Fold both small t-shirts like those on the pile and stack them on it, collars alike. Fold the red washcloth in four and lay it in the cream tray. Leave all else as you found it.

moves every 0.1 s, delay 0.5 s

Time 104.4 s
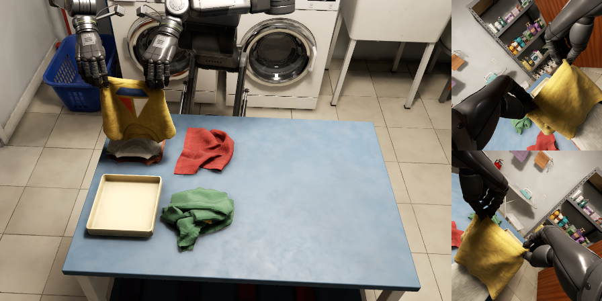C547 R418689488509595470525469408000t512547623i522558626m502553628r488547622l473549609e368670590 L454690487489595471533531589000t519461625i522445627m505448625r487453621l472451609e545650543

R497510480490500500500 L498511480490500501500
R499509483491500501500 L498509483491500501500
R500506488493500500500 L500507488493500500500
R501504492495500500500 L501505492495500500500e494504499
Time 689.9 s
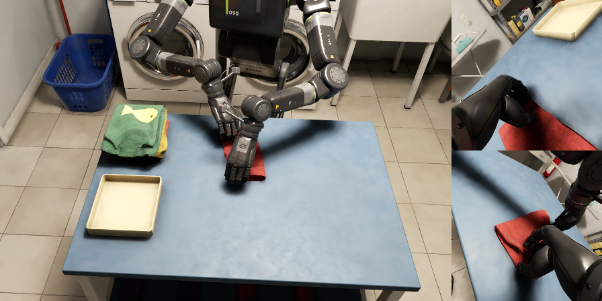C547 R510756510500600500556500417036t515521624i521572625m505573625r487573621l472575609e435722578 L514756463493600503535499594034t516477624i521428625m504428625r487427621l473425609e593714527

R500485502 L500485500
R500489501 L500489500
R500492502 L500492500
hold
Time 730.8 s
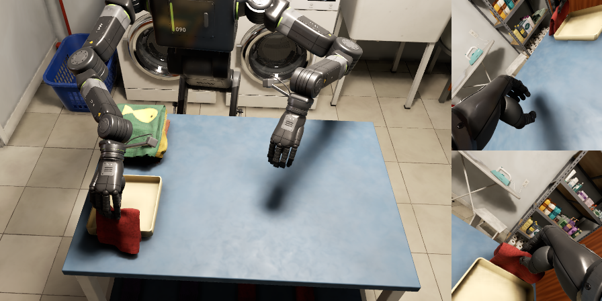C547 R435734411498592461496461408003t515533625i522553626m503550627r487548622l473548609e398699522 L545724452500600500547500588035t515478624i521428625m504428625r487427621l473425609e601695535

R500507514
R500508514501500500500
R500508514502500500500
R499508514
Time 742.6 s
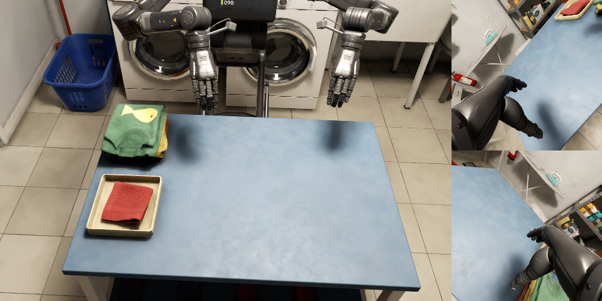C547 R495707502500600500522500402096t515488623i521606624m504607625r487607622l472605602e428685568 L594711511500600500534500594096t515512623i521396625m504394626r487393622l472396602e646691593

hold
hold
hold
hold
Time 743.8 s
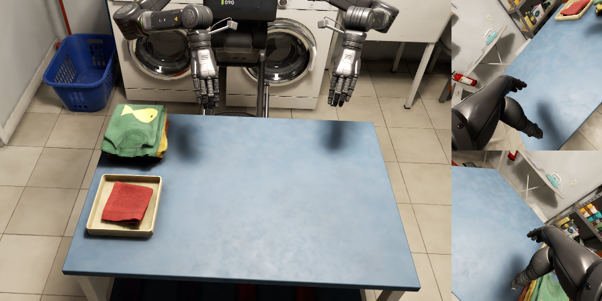C547 R495707502500600500522500402096t515488623i521606624m504607625r487607622l472605602e428685569 L594711511500600500534500594096t515512623i521396625m504394626r487393622l472396602e646691593

hold
hold
hold
hold
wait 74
done
